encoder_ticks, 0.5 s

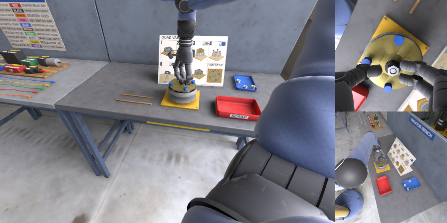R joints -10 125 6 113 -70 28 147, 581 -606 114, 0 0 -100, 91 -41 0, 33, tips 0 -29 159, 15 27 160, -15 27 160. Torso joints 536. Base. Head -43 39. Camera 117 -66 483, 57 -53 -63, -68 -73 0
1935,3467,2119,3335,1248,2371,3722,33,0,-29,159,15,27,160,-15,27,160,536,0,0,2048,1560,2490

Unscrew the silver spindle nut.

1935,3466,2119,3335,1249,2369,3722,26,0,-25,158,15,23,160,-15,23,160,536,0,0,2048,1561,2490
